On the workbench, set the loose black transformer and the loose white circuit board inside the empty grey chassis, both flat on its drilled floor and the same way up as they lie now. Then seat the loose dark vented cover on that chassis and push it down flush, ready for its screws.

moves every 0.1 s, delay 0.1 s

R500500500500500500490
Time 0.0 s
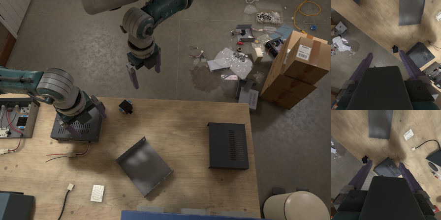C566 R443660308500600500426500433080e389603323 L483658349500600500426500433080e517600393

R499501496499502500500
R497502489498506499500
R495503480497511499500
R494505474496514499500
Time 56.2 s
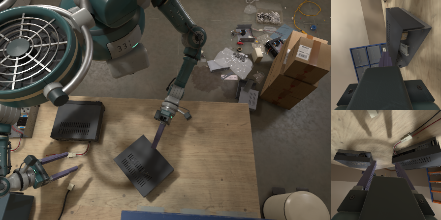C566 R412707291553571546434500575056e375654318 L485710301462524411512597521000e525666398

L487502479517507492500
L487502480517506493500
L489501480516506492500
L491504483514505494500
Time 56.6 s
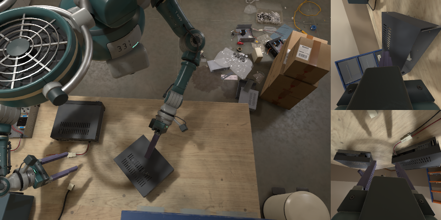C566 R412707291553571546434500575056e375654318 L480710294458545421523589539000e522662389

L493508489510504496500
L496511494506503497500
L498510497
L499509498501500499500
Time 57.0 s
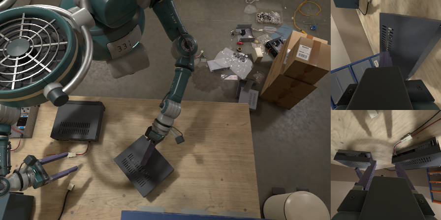C566 R412707291553571546434500575056e375654318 L476713288456559432532580550000e513659380

L500509499
L500507500
hold
hold
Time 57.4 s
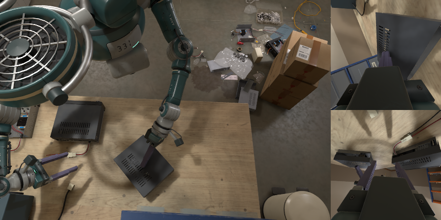C566 R412707291553571546434500575056e375654317 L476716288457560432532580550000e511660380

hold
L500506500
L500509500
L500510500
L500511501
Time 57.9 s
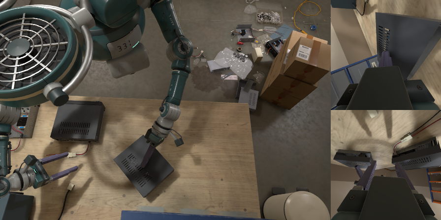C566 R412707291553571546434500575056e375654318 L476716288456559432532581550000e510661380

hold
hold
hold
L500505500
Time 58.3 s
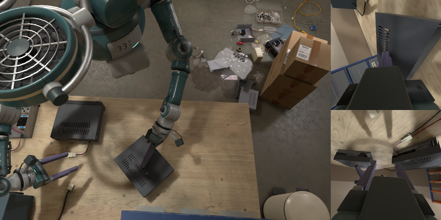C566 R412707291553571546434500575056e375654318 L476716288456559432532581549000e510661380

L500502500
L500502500
hold
hold
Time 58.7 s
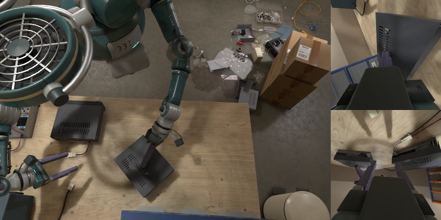C566 R412707291553571546434500575056e375654317 L476716288456559432532580550000e511661380

L500492501501500499540
L501481503501500499540
L502470511500500500540
L501467520500500500540
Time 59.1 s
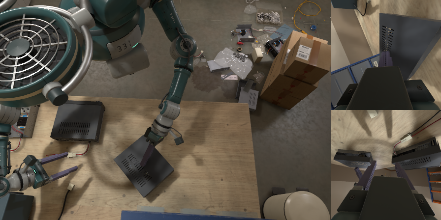C566 R412707291553571546434500575056e375654317 L476711289457560433533580551004e514658380

L501466525500500500540
L500468524500500501540
L500474520500500501540
L499482514500500501540
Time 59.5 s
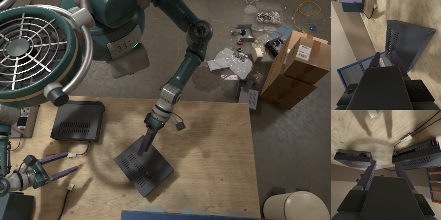C566 R412707291553571546434500575056e375654317 L477698298457560432532580551040e527647385

L499491507500501500535
hold
hold
L500500500
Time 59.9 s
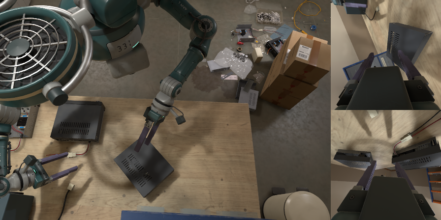C566 R412707291553571546434500575056e375654317 L477695301457560433533580550079e530645388

hold
hold
hold
hold
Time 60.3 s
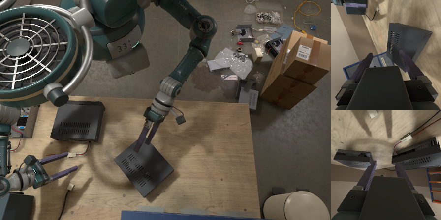C566 R412707291553571546434500575056e375654317 L477695301457560433533580550079e530645388

hold
hold
hold
hold
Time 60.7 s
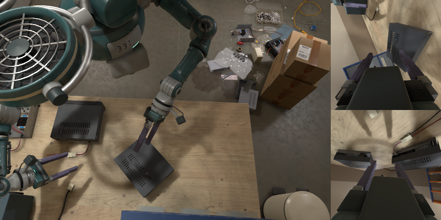C566 R412707291553571546434500575056e375654317 L477695301457560433533580550079e530645388

done
